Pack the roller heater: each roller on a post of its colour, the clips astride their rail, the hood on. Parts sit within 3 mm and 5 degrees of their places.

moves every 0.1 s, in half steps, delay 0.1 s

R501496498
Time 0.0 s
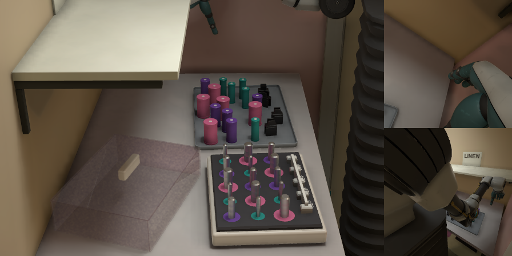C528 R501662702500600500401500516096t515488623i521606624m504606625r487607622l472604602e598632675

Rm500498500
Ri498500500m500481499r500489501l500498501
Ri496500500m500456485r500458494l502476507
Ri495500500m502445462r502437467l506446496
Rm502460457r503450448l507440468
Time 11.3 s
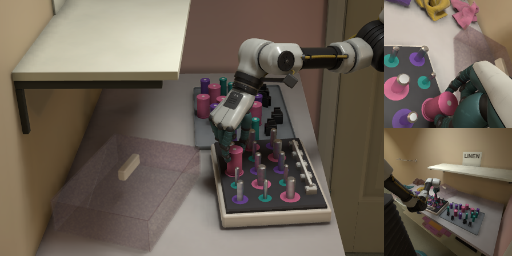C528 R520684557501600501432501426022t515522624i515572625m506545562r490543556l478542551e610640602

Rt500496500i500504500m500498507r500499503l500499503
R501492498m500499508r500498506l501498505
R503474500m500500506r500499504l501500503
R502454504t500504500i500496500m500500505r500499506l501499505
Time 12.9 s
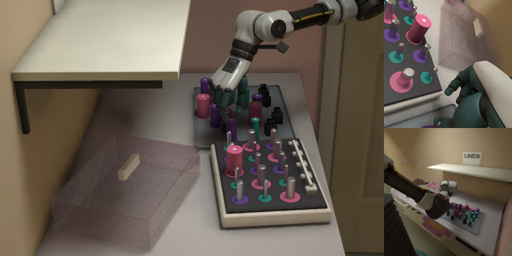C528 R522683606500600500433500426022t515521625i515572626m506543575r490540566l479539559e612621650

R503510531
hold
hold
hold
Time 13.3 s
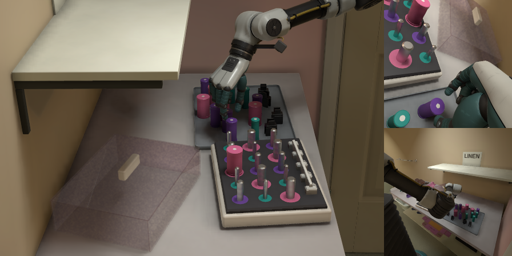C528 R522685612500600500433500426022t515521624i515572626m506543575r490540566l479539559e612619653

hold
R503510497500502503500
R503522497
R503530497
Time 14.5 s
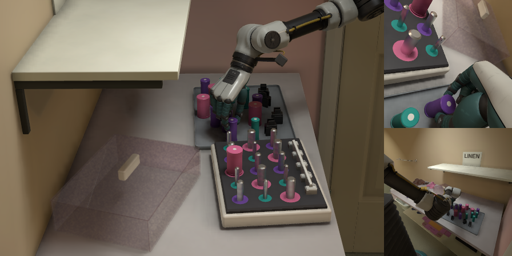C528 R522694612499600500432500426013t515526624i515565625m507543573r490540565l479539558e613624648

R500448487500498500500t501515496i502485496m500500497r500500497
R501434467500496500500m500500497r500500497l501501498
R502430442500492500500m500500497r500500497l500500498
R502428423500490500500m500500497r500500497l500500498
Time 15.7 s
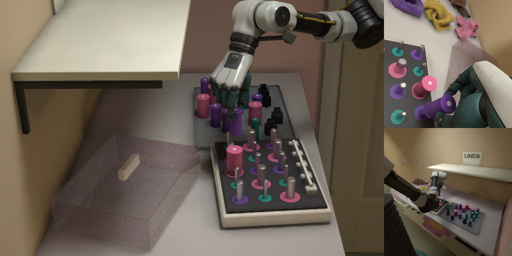C528 R522666565500600500451500413013t515527624i515564626m507545563r490542557l478541552e603635612

R500498385500484500500
R500506388500484500500
R502512392499486502500
R504516412499488502500
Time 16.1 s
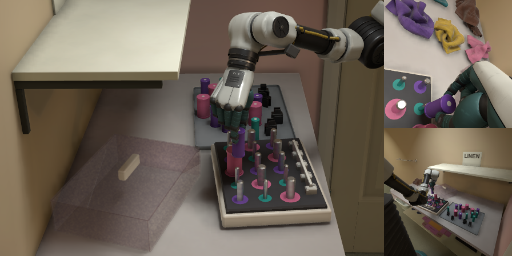C528 R521667541500600500461500408013t515527624i515564626m507545562r490542556l478542551e601634588

R503514437500492503500
R501508467502496501500
R503502490500498500500
hold
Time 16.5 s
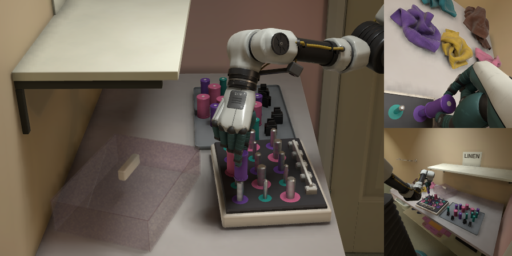C528 R521670530500600501466501406013t515527624i515564626m507545562r490542556l478542551e601631580

hold
hold
hold
R501498498
R501502498
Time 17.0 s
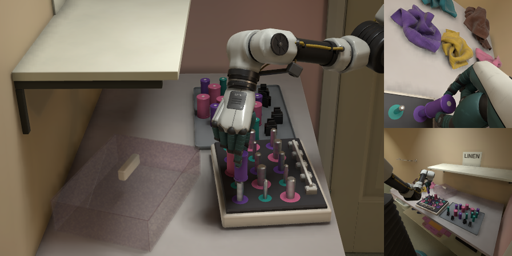C528 R522670530500600500466500406013t515527624i515564626m507545562r490542556l478542551e601632581

R501510498
R503518500
R503526500
R504532498
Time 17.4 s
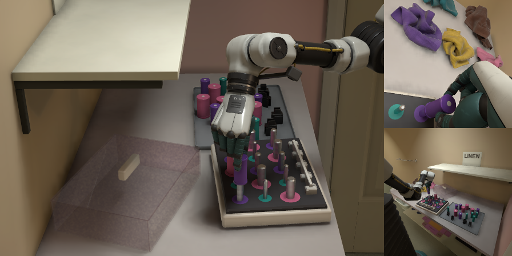C528 R521674530500600500466500406013t515527624i515564626m507545562r490542556l478542551e601632581

R504536498
R503534500500500500500
R501526498
R501514498t500511497i502489497
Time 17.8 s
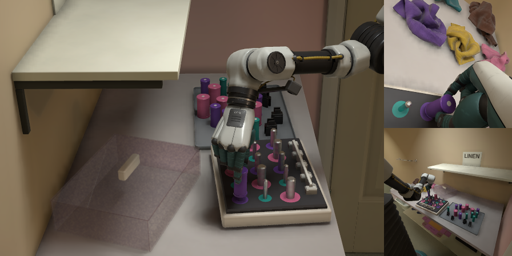C528 R521682530500600500466500406013t515527624i515564626m507545562r490542556l478542551e601632580

R503506500500500500500t500504499i501496499
Rt500499500i500501500
R503498500t500497500i499503500
Rt501495500i500505500
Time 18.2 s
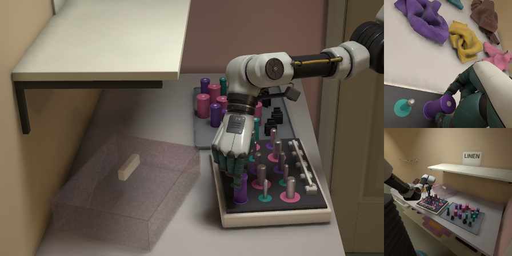C528 R521684530500600500466500406016t515525624i515566626m507545562r490542556l478542551e601632580

Rt500493500i500508500m500499505r500500503l500498504
Rt500497500i500505500m500499506r500499504l500499503
Rm499500506r500500505l501498506
Rt500501500m499500506r500500504l501500503
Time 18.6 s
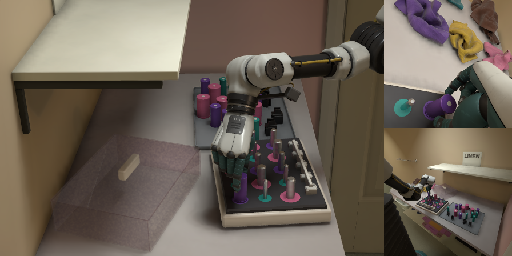C528 R521684530500600500466500406024t515520624i515573626m507544567r490542559l478540554e601632580

Rm500499505r500500503l500500503
R503494500m500500502r500500502l500500502
Rm500500502r500500502
Rm500500502
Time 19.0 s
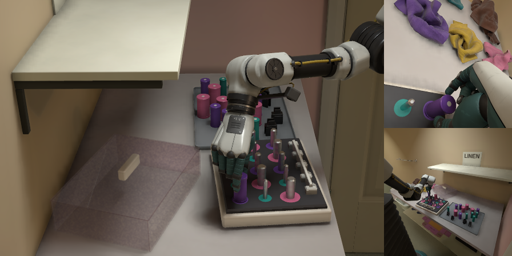C528 R521683530500600500466500406023t515521624i515573626m506544572r490542563l478540558e601632580

Rr500499501l501500501
Rr500499501
R502484501
R503462503r500499501l500499501
R501454511500504500500
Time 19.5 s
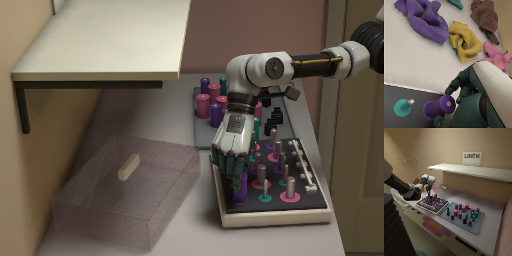C528 R521682530500600500466500406023t515521624i515573626m506544574r490541565l479540559e601632581

R501462527500510500500
R497476553500516500500
R497488581500522500500
R494494600500528500500
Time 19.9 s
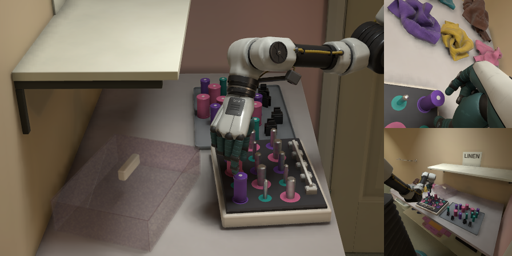C528 R521675538500600500458500409023t515521624i515573626m506544574r490540566l478539560e603635590

R492498609500532500500
R492498611500534500500
R494498610500532500500
R494502610500532500500
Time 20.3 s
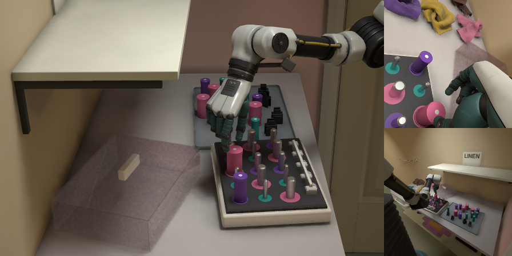C528 R519675561500600500438500421023t515521624i515573626m506544574r490540566l478539560e606637610

R492508609502532501500
R493512607502532501500
R492514609500532500500
R491514610500532500500
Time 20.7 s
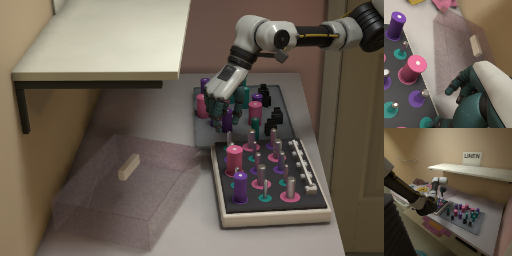C528 R517678585500600500422500438023t515521624i515573626m506544574r490540566l478539560e610633630

R492514609500532500500
R494514610502532501500
R494514610502532501500
R492514609502532501500
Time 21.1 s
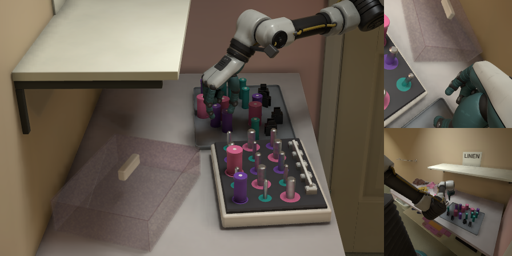C528 R515681608500600500409500458023t515521624i515573626m506544574r490540566l478539560e613625646

R492514606500530500500
R492512593500528500500
R495510574502522501500
R498506546502514501500
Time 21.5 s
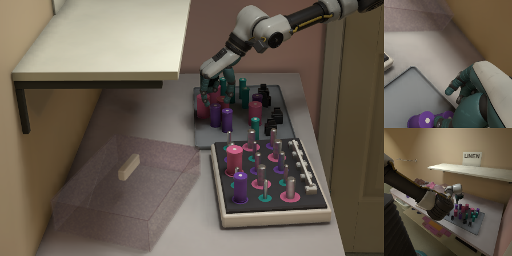C528 R513685630500600499402500478023t515521624i515573626m506544574r490540566l478539560e614619654

R500500518
R502496501
hold
hold
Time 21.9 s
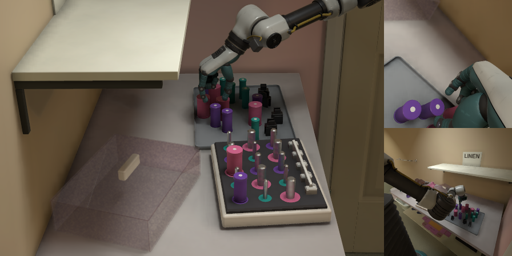C528 R513685634499600500402499482023t515521624i515573626m506544574r490540566l478539560e614618655

hold
hold
R500498497
hold
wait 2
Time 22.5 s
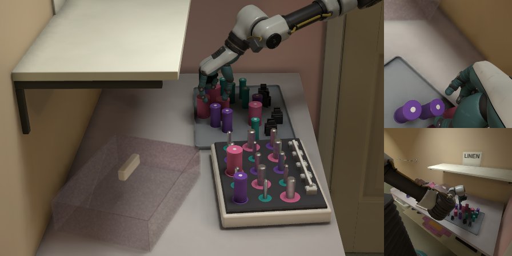C528 R512685634499600500402499482023t515521624i515573626m506544574r490540566l478539560e614618654

R503510497
R501522496501502498500
R501530496
R503528497t500506500i500493500
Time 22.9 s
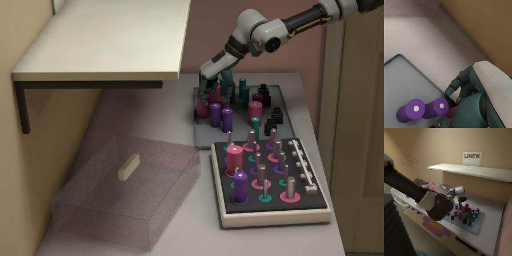C528 R512690634500600500401500483023t515521624i515573626m506544574r490540566l478539560e613622651

R503522497t500510500
R501512498t500505500i500493500
R500504500t500504500i500494500
Rt500503499i501493498
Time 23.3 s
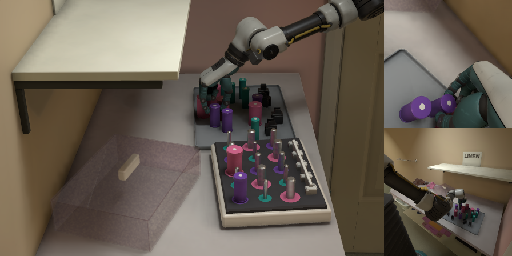C528 R512694633500600500401500483014t515527625i515567626m506544574r490540566l478539560e613624648

Rt501510497i502489496m500500497r500500497l501501498
R503494497t501515496i502485495
R503470497i502487496m500500497r500500497l501501497
R501442498m500500497r500500497
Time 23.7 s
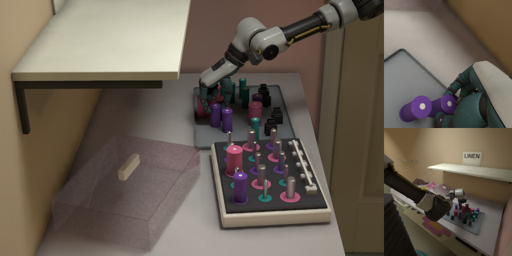C528 R513692633500600500401500483012t515527624i515565625m507544571r490540563l479540557e614623649

R501422496m500500497l501500498
R503418487m500500497r500500497l500500498
R505434463500498500500
R507456436500496500500t502514496m500500497r500501497l500500498
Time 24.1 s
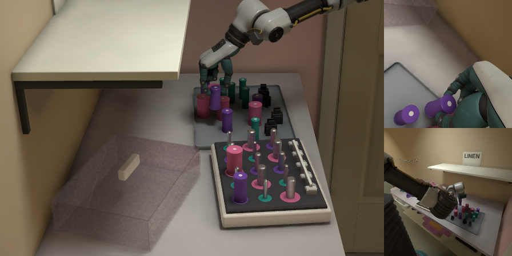C528 R513677630500600501402500483012t515527624i515565625m507544568r490540560l479540555e613614658

R509470408498494499500
R512476393500492500500m500500497r500501498l500501498
R513478385500492500500
R513478385500492500500t501514496m500501498r500501498l500501498
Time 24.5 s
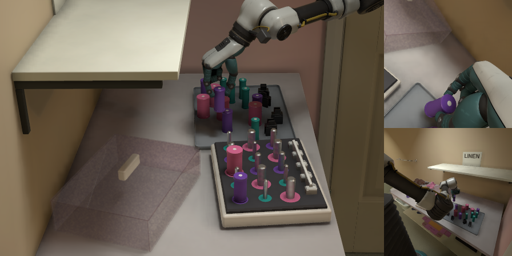C528 R515672609500600500403500478012t516527624i515565625m507544564r490541557l478541553e613625647

R513480385500494500500
R514482387500494500500
R513488388500492500500r499501499l500501499
R513494391500492500500
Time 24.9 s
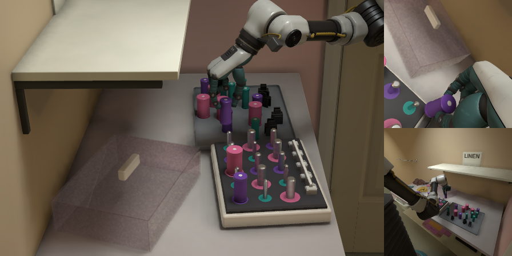C528 R518669586500600500404500473013t516527624i515565625m507545563r490542556l478541551e613637624

R511502407500494500500
R507506433500496500500
R506504465
hold
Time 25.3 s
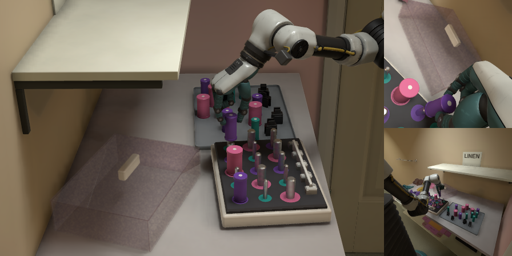C528 R519670571500600500405500470013t516527624i515565625m507545563r489543555l478542551e614641608

hold
hold
hold
hold
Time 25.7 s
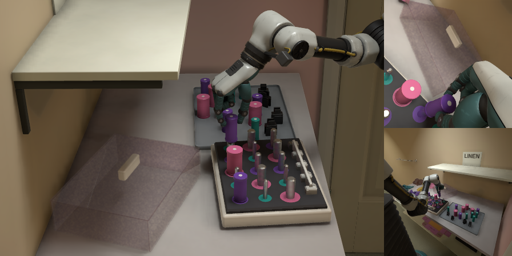C528 R519670571500600500405500470013t516527624i515565625m507545563r489543555l478542551e614641608

R503502497
R504506498
R503514500
R503518500
R501526498
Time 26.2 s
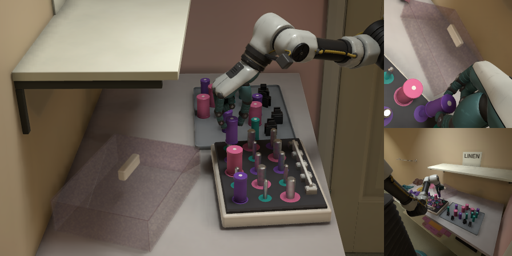C528 R519673571500600500405500470013t516527624i515565625m507545563r489543555l478542551e615642607

R501532498
R501536498
R503534497
R503524500
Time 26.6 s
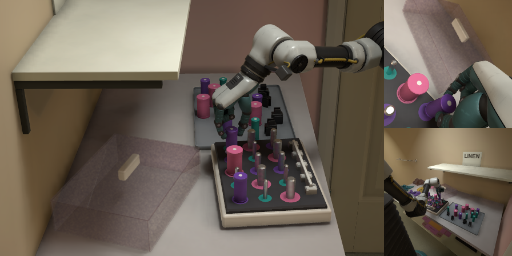C528 R519680571500600500405500470013t516527624i515565625m507545563r489543555l478542551e616642606

R503516500t500511497i501490497
R501508498t500504499i500497499
Rt500499500i500501500
R501498498t500497500i500503500
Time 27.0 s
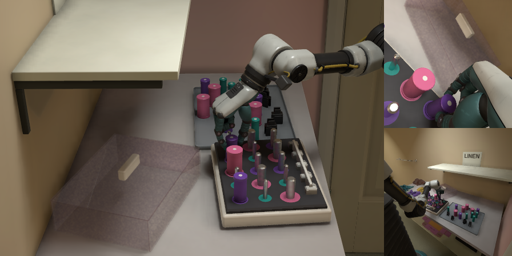C528 R519684571500600500405500470014t515527624i515566625m507545563r489543555l478542551e617643606

Rt500495500i500505500
Rt500495500i500505500m500499505r500498503l501498503
Rm500498507r500498506l500499503
R503494500t500495500i500505500m500499507r500499504l501498505
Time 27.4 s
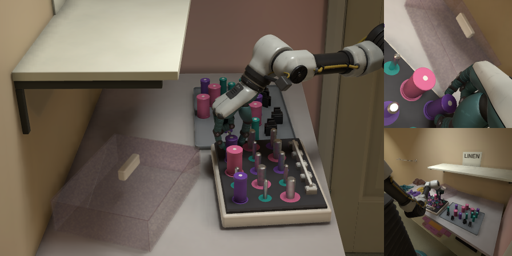C528 R519684571500600500405500470021t515522624i515571625m507544566r490541557l478541552e617643606

R503474500m500500506r500500506l501499503
R503456503i500503500l500500502
R501456514500496500500r500500504l500500502
R501468530500494500500
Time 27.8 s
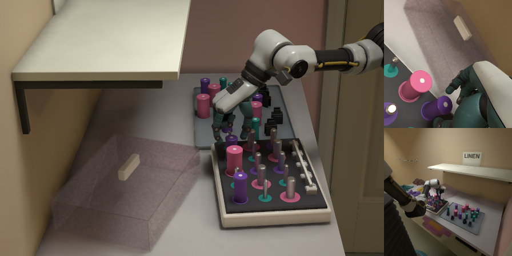C528 R520678571500600500405500470027t515518624i515576625m507543573r490541564l478540556e616642609

R500486555500488500500r500500502l501500502
R501500577500484500500m500500501
R501508595500480500500
R500510599500480500500l500499501
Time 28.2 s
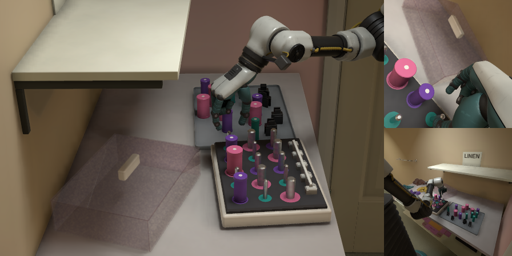C528 R519677584500600500408500461027t515518624i515576625m507543574r490541566l479540558e615636628

R500510602500480500500
R499512601500478500500
R500512602500478500500
R500512602498478499500
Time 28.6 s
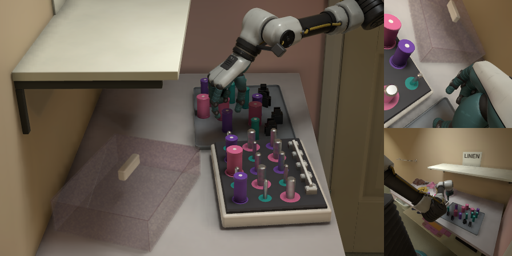C528 R519680606500600501416500446027t515517624i515576625m507543574r490540566l478539559e613622650

R500512602498478499500
R499512601500480500500
R500512599500480500500
R501510592500480500500
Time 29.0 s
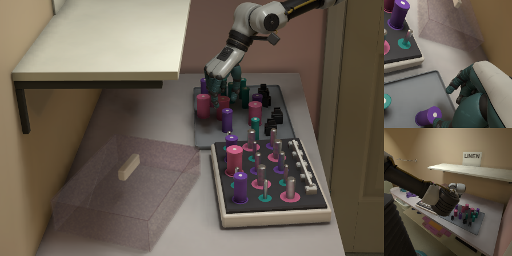C528 R518683628500600500425500434027t515517624i515576625m507543574r490540566l478539559e610608660

R499506575499484502500
R500504552500488500500
R501502527500492500500
R503500505
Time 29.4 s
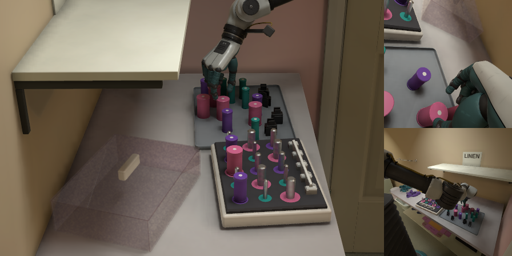C528 R518686644500600500432500427027t515517624i515576625m507543574r490540566l478539559e606606660

hold
hold
hold
hold
R503506497
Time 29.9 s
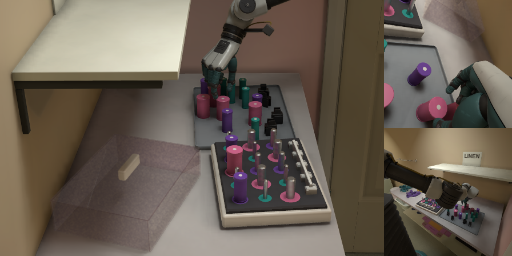C528 R518686644500600500433500426027t515517624i515576625m507543574r490540566l478539559e606606660

R504518498t500505500i500495500
R504528498501502498500
R501528498
R503522497500500500500t500503500i500496500
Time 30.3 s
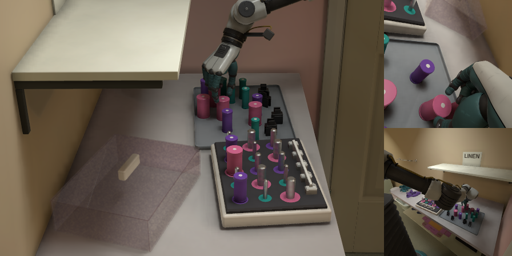C528 R518691644500600500432500426022t515521624i515572625m507543574r490540566l478539559e606611656

R503512497t500499500i500495500
R503504497t500501500i500498500
R503494497t501507499i501495499m500500498r500500498l501500499
R501470498t501514497i501490497m500500497r500500497l501501497
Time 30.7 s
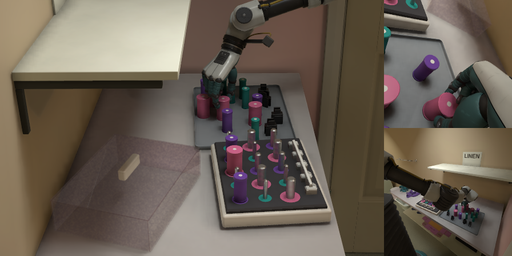C528 R518694644500600500432500426021t515521624i515570625m507543574r490540566l478539559e605612654

R503446497t501514497i502488497m500500497
R504432485502498501500t501514497i502486497m500500497r500500497l501501497
R507430467500496500500m500500497r500500497
R511436441500492500500m500500497l500500498
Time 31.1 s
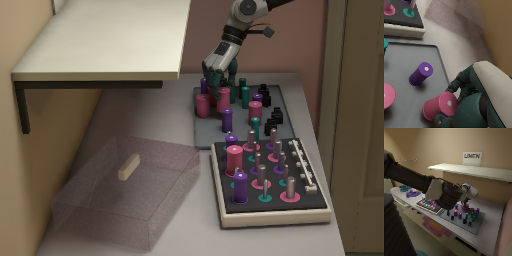C528 R518683642500600500433500426018t515524624i516569625m507544570r490540562l479540556e607602663

R514446418500488500500m500500497r500500497l500500498
R517462402500484500500
R518472395500484500500t501514497m500500497r500501497l500501498
R519478388498484499500
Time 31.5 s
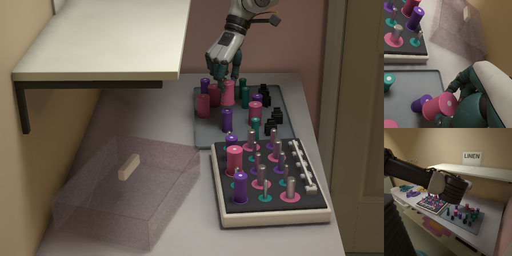C528 R521674624500600500441500420018t515523624i516569625m507544567r490540559l479540553e607600664

R519480388498484499500m500500497r500501498l500501498
R518480389500484500500
R519478388500482500500
R519480388500482500500m500501499r500501499
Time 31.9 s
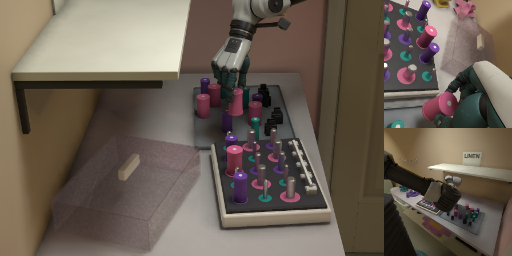C528 R525670601500600500450500413018t515523624i516569625m507544564r490541557l478541551e608616653

R519480391500484500500
R519480391500484500500
R519482388500484500500
R519492388500484500500
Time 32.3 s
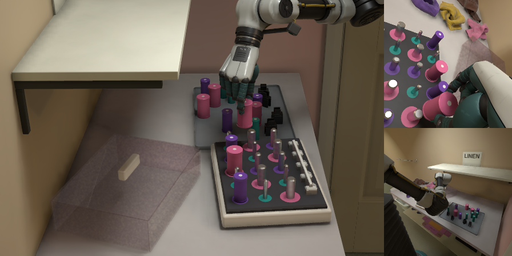C528 R529666578500600500461500408018t515523624i516569625m507545563r490542556l478541551e607630632

R519502388500482500500
R519508393500482500500
R518510395500484500500
R517512415500488500500
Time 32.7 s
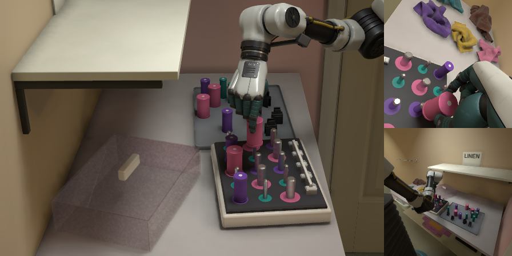C528 R532668555500600500473500404018t515523624i516569625m507545563r490542556l478541551e607638605

R512512439499492502500
R507506470499496502500
R505500491
hold
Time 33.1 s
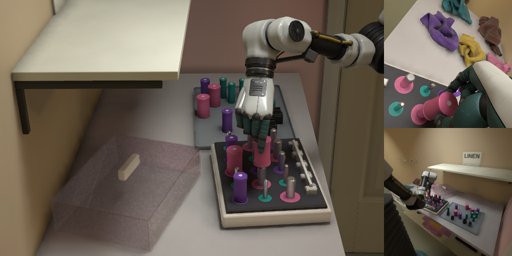C528 R534670544500600500478500402018t515524624i516569625m507545563r490542556l478541551e608639597

hold
hold
hold
hold
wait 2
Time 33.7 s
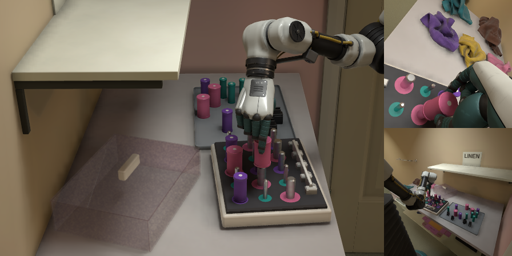C528 R534670544500600500478500402018t515524624i516569625m507545563r490542556l478541551e608639597

R503500503
R503504503
R502510501
R503516500
R503526500
